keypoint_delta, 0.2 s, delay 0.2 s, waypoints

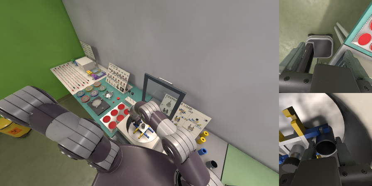R -23 814 398, 12 99 10, -65 0 76, 47. L -423 672 202, -1 100 0, 43 0 90, 94. Base. Camera 1739, 0 73 68, 100 0 0

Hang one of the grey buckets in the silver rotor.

R499500500510500490493500510 L500500500501500500501500500 B500500500
